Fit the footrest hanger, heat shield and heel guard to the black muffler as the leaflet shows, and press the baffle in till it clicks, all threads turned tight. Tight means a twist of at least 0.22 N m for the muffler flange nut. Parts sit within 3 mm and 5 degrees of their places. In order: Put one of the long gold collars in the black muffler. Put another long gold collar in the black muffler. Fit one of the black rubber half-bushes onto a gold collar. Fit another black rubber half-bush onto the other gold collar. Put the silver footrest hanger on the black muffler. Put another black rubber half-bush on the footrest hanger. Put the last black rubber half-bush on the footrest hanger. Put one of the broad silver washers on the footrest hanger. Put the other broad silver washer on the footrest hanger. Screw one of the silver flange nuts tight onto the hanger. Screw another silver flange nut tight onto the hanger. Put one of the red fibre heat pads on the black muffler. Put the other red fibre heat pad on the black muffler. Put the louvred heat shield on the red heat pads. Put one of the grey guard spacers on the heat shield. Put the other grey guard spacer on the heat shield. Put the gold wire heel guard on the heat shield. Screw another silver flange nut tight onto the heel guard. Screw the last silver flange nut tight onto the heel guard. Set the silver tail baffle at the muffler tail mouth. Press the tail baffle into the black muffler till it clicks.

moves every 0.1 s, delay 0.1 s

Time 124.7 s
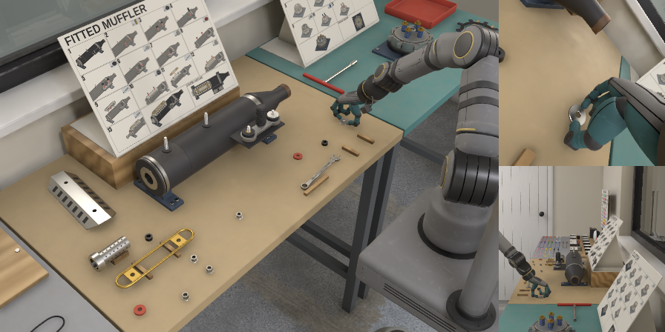C541 R567753586500600500427500568015t514520591i514557592m505537558e617656518

R497491499t499506498i501492497m500500497
R493480496
R482469488
R471462479500499500500t500506497m500500498
R462459474
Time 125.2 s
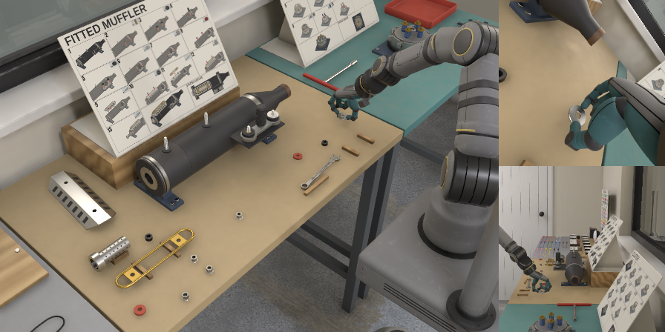C541 R563745584500600500427500568014t513520591i514556592m505537555e615652515

R459458472
R459458472m500501499
R459457471
R459457472
R459458471
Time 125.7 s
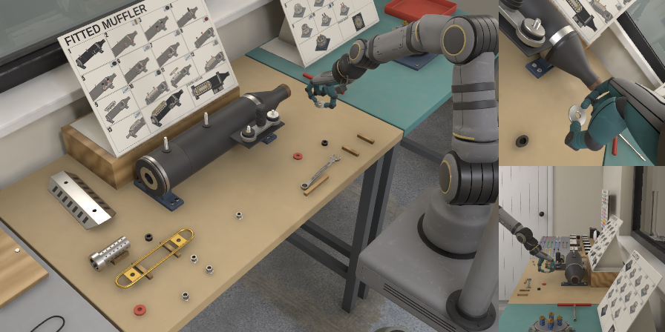C541 R545726571500600500426500568015t513520591i514557592m505538553e603640501

R457461471
R456465470
R453471468
R451478466
R448487464
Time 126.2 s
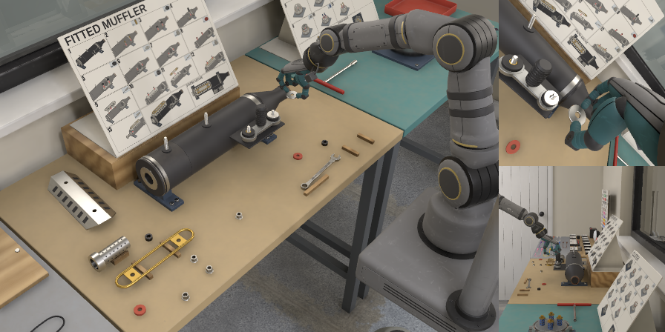C541 R525710557500600500426500568015t514520591i514557592m505538553e596635489

R448496464
R450509466
R456519470
R469527479
R483528488
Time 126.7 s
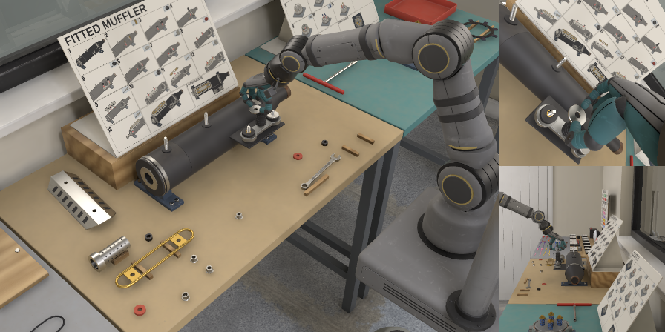C541 R502712542500600500426500568015t514520591i514557592m505538553e586637486

R494520496
R499510499
hold
hold
hold
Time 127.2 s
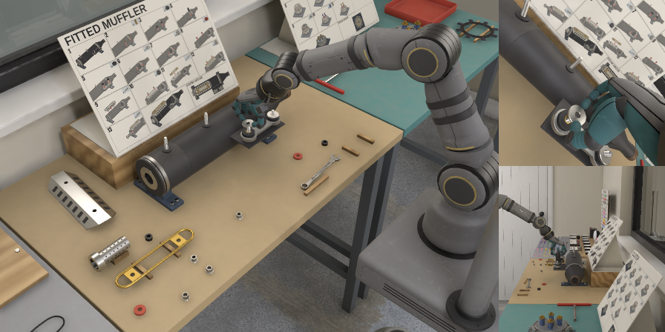C541 R500719540500600500426500568015t514520591i514557592m505538553e581640487

hold
R501500501
R501501502
R501503501
R501505501
R501507500
R501507501
R500507501
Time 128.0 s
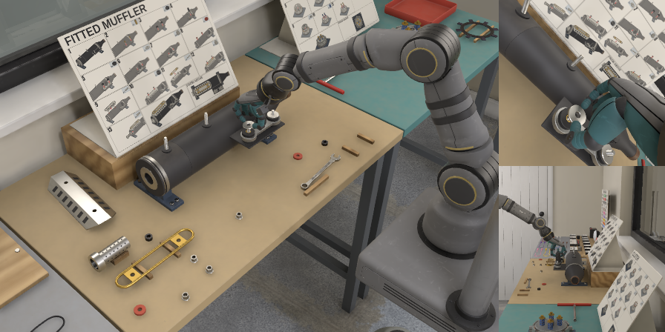C541 R500721540500600500426500568015t514520591i514557592m505538553e581640487

R500506501
R500507500
R501507500
R501506500
R500504500
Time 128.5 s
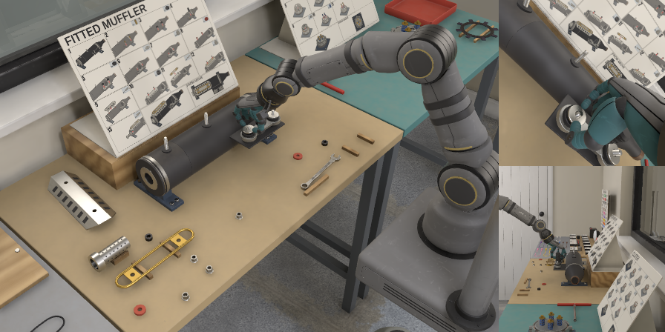C541 R500724540500600500426500568015t514520591i514557592m505538553e580641488

hold
hold
Rt501504498i501494497
Rt500501499i500498499
Rt500499500i500501500
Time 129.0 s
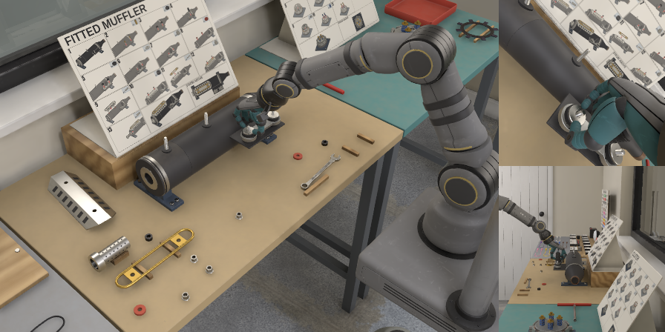C541 R500725540500600500426500568015t514520591i514557592m505538553e580641488

R500500501
Rt500497500i500502500
Rt499497500i499503500
Rt499494500i499507500m500500501
Ri499507500m500499505
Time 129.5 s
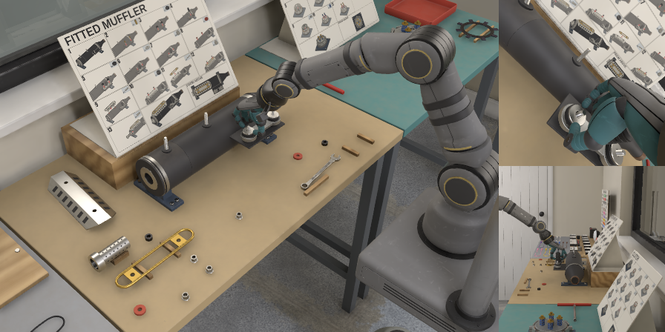C541 R500725540500600500426500568019t513517591i514559592m505538553e579641488

Rm500499506
Rm500499506
Rm500500504
Rm500500503
hold
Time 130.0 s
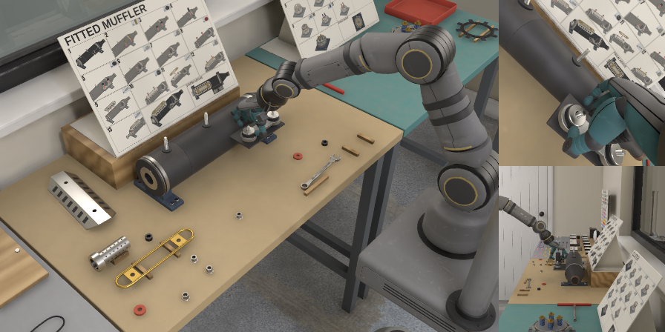C541 R500725540500600500426500568026t513513591i513566592m505536561e579641488

hold
R501497500
R500487497
R499479491t501503500i501497500
R497490476t501505500i501495500
R496510461i501495500
R494525451i500496500
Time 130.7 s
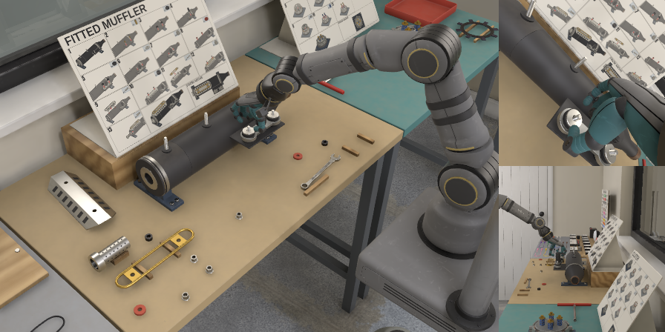C541 R499720537500600500426500568022t513515591i514563592m505536562e581639485

R494529448
R494530447t500501500e486502476
R494530447t500500499e485504475
R494530448t500500499i501497499
R494529449t500501500i500500499
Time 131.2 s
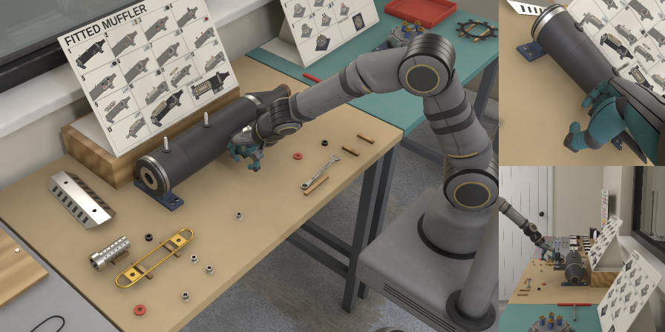C541 R496733514500600500426500568017t514518591i514559592m505536562e576639475

R495525456
R496520465
R498512480i500501501
R499505491
hold
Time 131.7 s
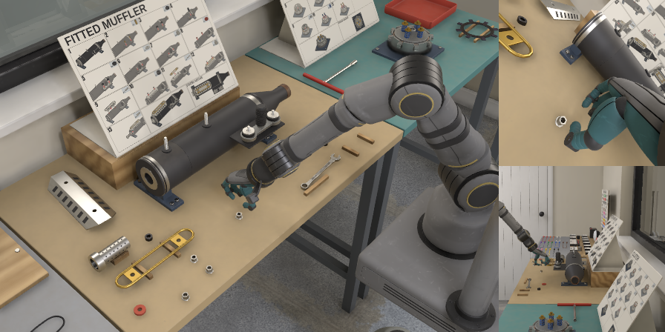C541 R494743495500600500426500568016t514519591i514559591m505536562e570642463

hold
hold
R500510502
R501519502
R501524501
R500521501
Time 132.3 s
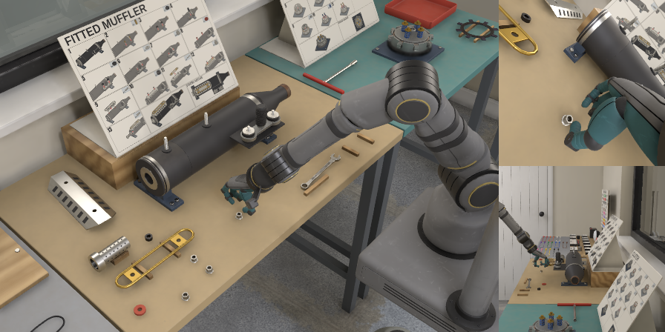C541 R494747495500600500426500568016t514519591i514560592m505536562e567644461

R500514501
R500506501
hold
Rt501503500i500497500
Rt501505500i501495500
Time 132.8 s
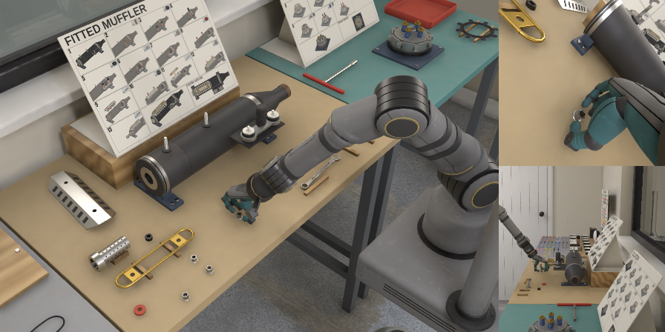C541 R494753495500600500426500568016t514519591i514560592m505536562e564648457

Ri501495500
Ri500495500
Ri500495500
Rt500502500i500495500
Rt500502500i501495500
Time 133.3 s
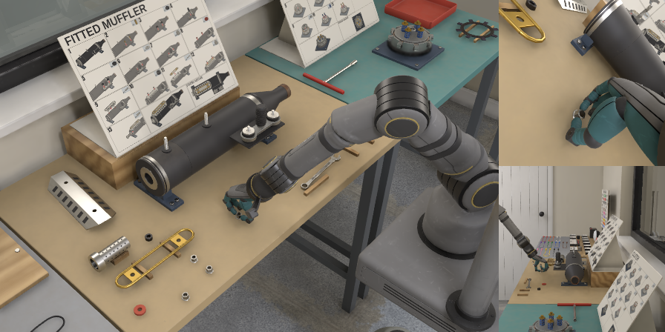C541 R494753495500600500426500568007t515524591i515552592m505536562e564648457

Rt500503500i501495500
Rt500500499i500498499
Rt500501498i500497498
Rt501504497i501495496m500500498
Rt501506497i501494496m500500497
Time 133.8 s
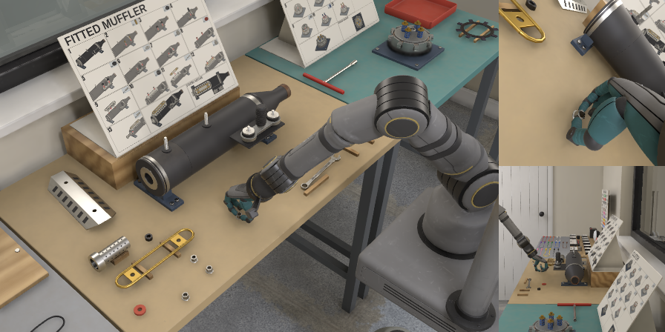C541 R494753495500600500426500568006t515525591i515549592m505536562e564648457

Ri501494497
Rt500507497i501493497m500500497
hold
Rm500500497
Rt500504498i501495497
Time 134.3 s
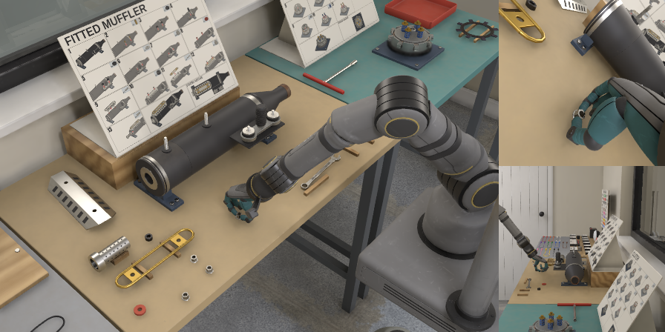C541 R494753495500600500426500568005t515525591i515549592m505537558e564648457

Rt500503499i501496498m500500497
R501498501m500501498
R502490503m500501500
R504480506
R511467516
R519459526
